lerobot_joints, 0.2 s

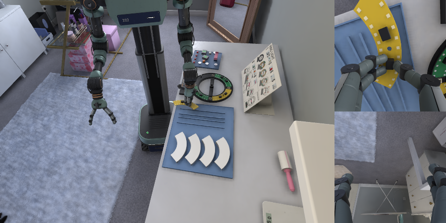R joints -13 10 101 9 -54 -88, 470 -290 137, 55 0 -83, 0 100 0, 126, tips 0 -75 146, 12 74 147, -12 74 147. L joints -17 3 101 3 -85 -33, 317 255 80, -1 0 -100, -83 55 0, 9, tips 0 13 145, 12 -13 146, -12 -13 147. Torso joints 880. Base. Camera 1244 153 1121, -64 -4 -77, 4 100 -8
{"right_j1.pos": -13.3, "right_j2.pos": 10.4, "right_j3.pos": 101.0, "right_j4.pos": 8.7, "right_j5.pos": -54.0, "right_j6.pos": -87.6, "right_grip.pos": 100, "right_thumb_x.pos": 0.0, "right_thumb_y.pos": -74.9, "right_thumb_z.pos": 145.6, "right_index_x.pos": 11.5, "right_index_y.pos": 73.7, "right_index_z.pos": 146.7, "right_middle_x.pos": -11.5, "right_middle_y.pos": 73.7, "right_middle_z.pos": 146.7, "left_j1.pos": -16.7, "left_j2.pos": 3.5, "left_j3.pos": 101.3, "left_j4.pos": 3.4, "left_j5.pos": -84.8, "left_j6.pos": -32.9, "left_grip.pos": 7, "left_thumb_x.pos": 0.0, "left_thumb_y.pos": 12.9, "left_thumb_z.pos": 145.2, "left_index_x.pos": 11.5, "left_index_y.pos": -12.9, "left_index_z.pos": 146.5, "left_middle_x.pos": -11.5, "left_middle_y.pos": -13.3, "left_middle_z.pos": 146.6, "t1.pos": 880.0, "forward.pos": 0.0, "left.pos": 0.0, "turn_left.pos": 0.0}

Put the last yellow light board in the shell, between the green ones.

{"right_j1.pos": -13.2, "right_j2.pos": 10.3, "right_j3.pos": 101.0, "right_j4.pos": 8.6, "right_j5.pos": -54.1, "right_j6.pos": -87.6, "right_grip.pos": 100, "right_thumb_x.pos": 0.0, "right_thumb_y.pos": -74.9, "right_thumb_z.pos": 145.6, "right_index_x.pos": 11.5, "right_index_y.pos": 73.6, "right_index_z.pos": 146.8, "right_middle_x.pos": -11.5, "right_middle_y.pos": 73.6, "right_middle_z.pos": 146.8, "left_j1.pos": -16.7, "left_j2.pos": 3.6, "left_j3.pos": 101.2, "left_j4.pos": 3.5, "left_j5.pos": -84.8, "left_j6.pos": -32.9, "left_grip.pos": 0, "left_thumb_x.pos": 0.0, "left_thumb_y.pos": 3.7, "left_thumb_z.pos": 141.0, "left_index_x.pos": 11.5, "left_index_y.pos": -5.8, "left_index_z.pos": 143.6, "left_middle_x.pos": -11.5, "left_middle_y.pos": -7.0, "left_middle_z.pos": 144.1, "t1.pos": 880.0, "forward.pos": 4.3, "left.pos": -0.8, "turn_left.pos": 4.3}
